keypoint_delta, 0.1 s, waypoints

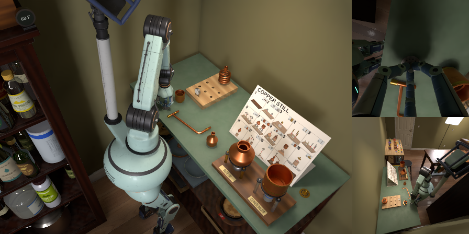R -58 1266 1207, 0 100 0, 91 0 42, 6, tips 0 -10 146, 10 5 146, -10 6 146. Base. Camera 2157, 0 75 66, 100 0 0

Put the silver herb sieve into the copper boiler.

R510445487506500504495500499t500512494i484492490m516491490 B500500500
